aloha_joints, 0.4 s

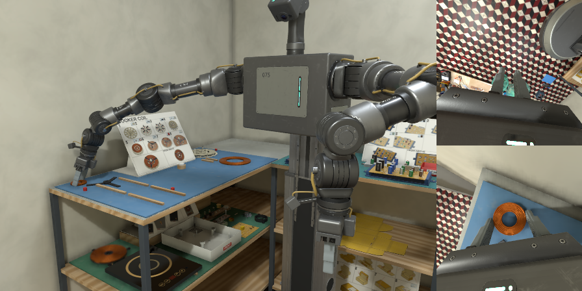R joints 77 53 -124 34 -37 15 -45, 557 -758 861, 26 -27 -93, -71 -71 0, 68. L joints 90 51 -111 97 -69 -2 -114, 499 400 913, 0 0 -100, -94 -35 0, 20. Torso joints 807. Base. Camera 1143 717 1312, -69 -70 -20, -71 70 -1
[1.575, 0.897, -1.936, 1.697, -1.210, -0.042, -1.997, 0.18, 1.340, 0.928, -2.160, 0.594, -0.644, 0.264, -0.784, 0.62, 0.807, 0.000, 0.000, 0.000]

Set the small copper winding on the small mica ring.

[1.575, 0.901, -1.936, 1.701, -1.209, -0.043, -1.996, 0.18, 1.476, 1.042, -2.142, 0.848, -0.740, 0.121, -0.789, 0.54, 0.807, 0.000, 0.000, 0.000]
